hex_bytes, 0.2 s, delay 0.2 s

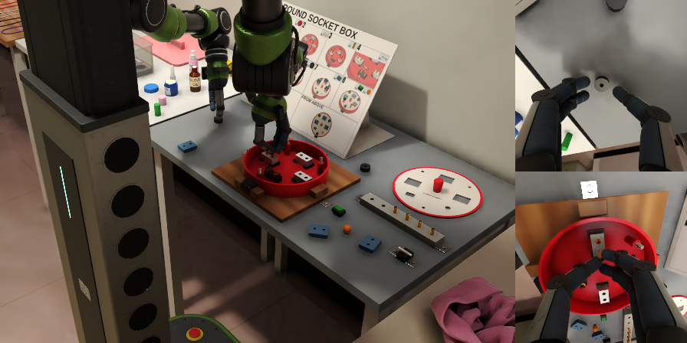R 43 769 1282, 11 99 10, 76 -15 63, 0, tips 0 -8 145, 12 9 147, -12 4 145. L -103 797 1526, -1 100 6, 17 7 -98, 33, tips 0 26 146, 12 -24 147, -12 -24 147. Base. Camera 836, 0 55 84, 100 -1 0

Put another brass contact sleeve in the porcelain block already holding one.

7FF7FF807800800800FFF800800800800800800800800800800800800800800800BDE800800800800800800800800800800800800
